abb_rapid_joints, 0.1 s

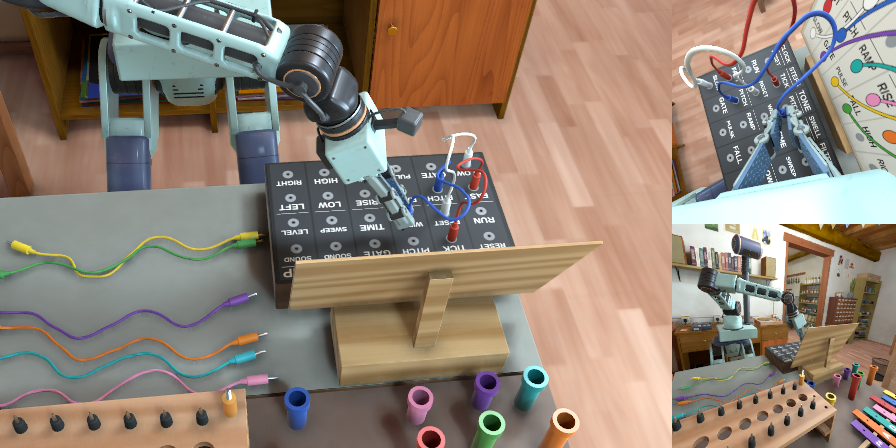R joints 30 66 85 103 -60 52 -16, 495 316 128, 6 47 -88, 99 -11 1, 11. Torso joints 263. Base. Camera 1192 105 933, -64 11 -76, 11 99 5
MoveAbsJ [29.6,65.7,84.9,103.5,-60.3,52.3,-15.8], vmax, fine, tool0;
g_MoveTo 11.2;
Set_torso [263.2];
Set_base [0.0,0.0,0.0];

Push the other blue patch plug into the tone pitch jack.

MoveAbsJ [29.3,66.8,83.5,104.9,-62.9,47.5,-11.3], vmax, fine, tool0;
g_MoveTo 0.2;
Set_base [-0.2,-0.2,0.0];
